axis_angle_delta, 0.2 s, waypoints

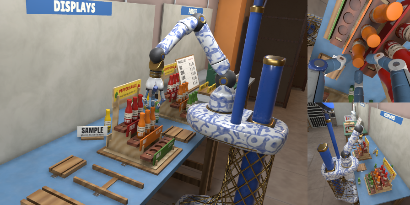R 322 315 244, 0 -1 -100, 100 1 0, 32, tips 0 -24 146, 21 12 146, -21 12 146. Base. Camera -299 1527 715, 43 -84 -32, -87 -48 9

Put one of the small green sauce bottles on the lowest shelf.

position: 0.2 -0.8 1.3; rotation: -0.68 0.73 0.08 0.2; gripper: 3.2; thumb: 0.0 0.0 0.0; index: 0.0 0.0 0.0; middle: 0.1 -0.1 0.0
base: 0.0 0.0 0.0
